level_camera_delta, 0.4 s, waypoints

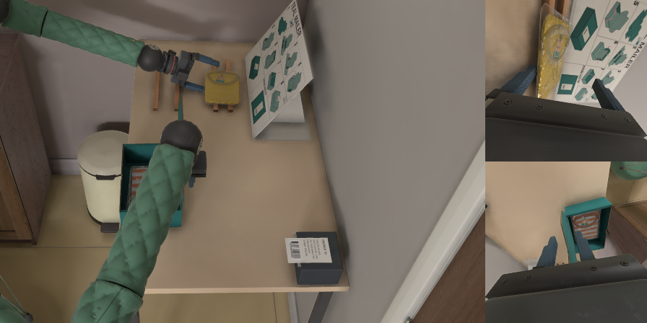R -61 1064 882, -2 97 26, -100 0 -9, 36. L -10 1252 1509, 95 32 4, 32 -95 1, 109. Camera 2097, 6 74 67, 100 -8 0

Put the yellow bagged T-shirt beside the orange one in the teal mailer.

R500500500500500500500 L507502500500500500460
